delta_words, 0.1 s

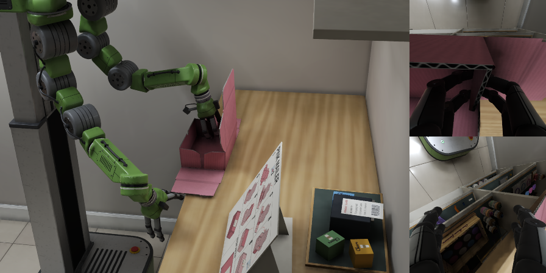R -156 1126 1522, 29 82 49, 42 -57 71, 126, tips 18 -74 147, 18 74 146, -18 74 147, -18 -74 147. L 12 1054 1933, 28 96 -6, 21 0 98, 0, tips 18 0 140, 18 -14 140, -18 -5 141, -18 10 143. Base. Camera 1931, -1 48 88, 100 3 0

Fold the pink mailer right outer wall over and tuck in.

R right 5 up 30 away 11 tipaway 0i500500500m500501499r500501501 L left 2 down 13 near 1 tipaway 0t500494498i500505500m500511494r500487494 B500500500
